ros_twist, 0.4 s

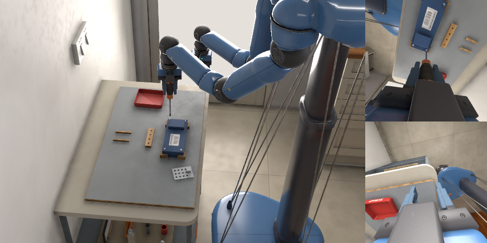R 310 -453 101, 0 0 -100, -100 9 0, 50. L 446 -188 212, 0 0 -100, 100 8 0, 33. Base. Camera 376 1392 1468, 1 -74 -67, -100 -1 0

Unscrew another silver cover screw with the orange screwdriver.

right_twist: {linear: {x: 0.000, y: 0.000, z: 0.000}, angular: {x: 0.00, y: 0.00, z: 0.00}}
right_gripper: {position: 0.050}
left_twist: {linear: {x: -0.019, y: 0.002, z: 0.004}, angular: {x: 0.00, y: 0.00, z: -2.10}}
left_gripper: {position: 0.000}
cmd_vel: {linear: {x: 0.000, y: 0.000}, angular: {z: 0.000}}
